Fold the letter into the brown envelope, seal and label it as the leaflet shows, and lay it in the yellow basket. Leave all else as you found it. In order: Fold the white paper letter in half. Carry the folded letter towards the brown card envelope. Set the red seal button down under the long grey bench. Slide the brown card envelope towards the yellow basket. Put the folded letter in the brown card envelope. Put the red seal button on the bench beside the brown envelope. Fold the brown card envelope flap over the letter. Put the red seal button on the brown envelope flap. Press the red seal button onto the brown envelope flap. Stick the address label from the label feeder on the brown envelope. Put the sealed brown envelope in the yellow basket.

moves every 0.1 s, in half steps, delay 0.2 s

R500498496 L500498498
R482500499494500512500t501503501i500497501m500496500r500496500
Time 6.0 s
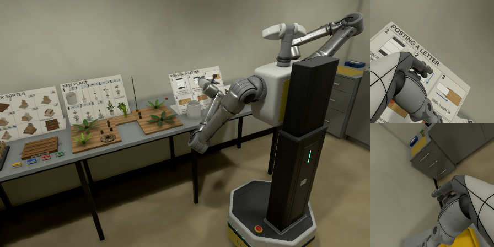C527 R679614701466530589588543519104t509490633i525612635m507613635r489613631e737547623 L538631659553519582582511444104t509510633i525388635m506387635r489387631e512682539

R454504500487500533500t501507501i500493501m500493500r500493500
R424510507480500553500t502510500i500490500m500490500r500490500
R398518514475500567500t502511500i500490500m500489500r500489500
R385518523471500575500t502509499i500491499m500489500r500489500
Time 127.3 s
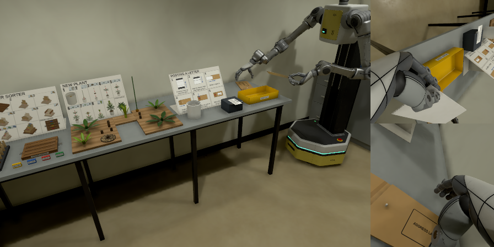C527 R625672784499600506400499493104t508479627i525623628m506624629r489624624e720616840 L693646701418492557535414537000t518455633i525441634m507442634r489430630e831642690

R497496490 B497493501
R499496490 B497493501
R501498492 B498494501
R501498494 B498495501
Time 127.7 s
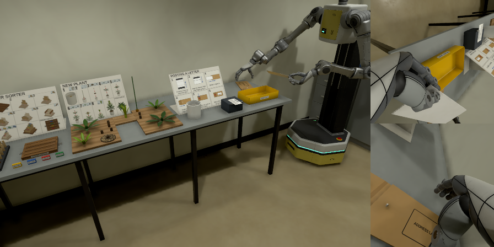C527 R625672784499600506400499493104t508479627i525623628m506624629r489624624e719615840 L695646704418492557534414537000t518455633i525441634m507442634r489430630e832642694

R499498496 B498496501
R501498496 B499497501
R502498498 B500498500
R500498500
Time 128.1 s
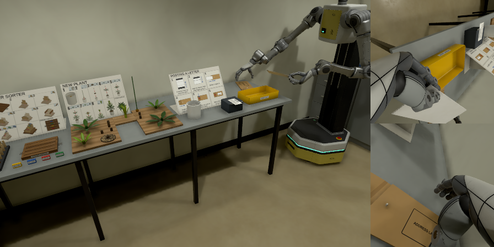C527 R625672784499600506400499493104t508479627i525623628m506624629r489624624e719615840 L695646706418492557534414537000t518455633i525441634m507442634r489430630e833642696

B499499500
hold
hold
hold
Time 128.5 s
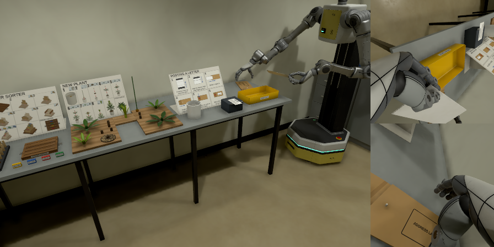C527 R625672784499600506400499493104t508479627i525623628m506624629r489624624e719615840 L695646706418492557534414537000t518455633i525441634m507442634r489430630e833642697

hold
hold
Re510510483
Re520520468
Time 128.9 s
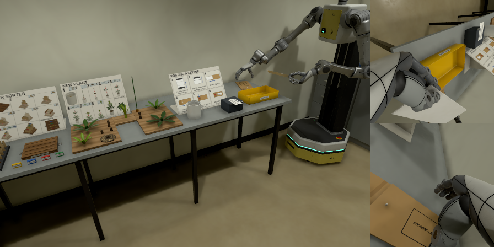C527 R625672784499600506400499493104t508479627i525623628m506624629r489624624e719615840 L696646707418492557534414537000t518455633i525441634m507442634r489430630e833642697

R504498501e526522459
Re524518457
Re521514460
hold
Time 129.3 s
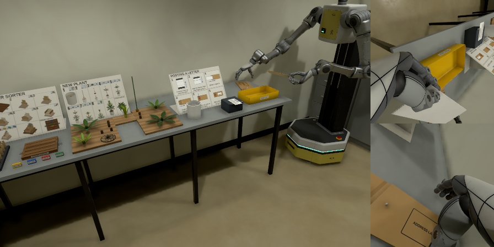C527 R625672784499600505400500493104t508479627i525623628m506624629r489624624e723618836 L696646707418492557534414537000t518455633i525441634m507442634r489430630e833642697

hold
hold
R504510503
R503524504
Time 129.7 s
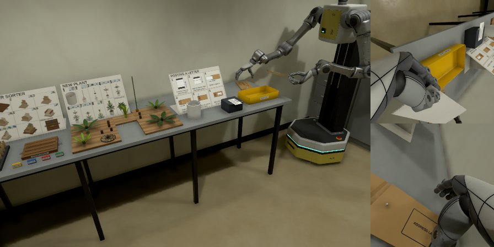C527 R626672784499600506400499493104t508479627i525623628m506624629r489624624e726620831 L696646706418492557534414537000t518455633i525441634m507442634r489430630e833642697

R503532504
R503534504500498502500
R503534506
R503534506
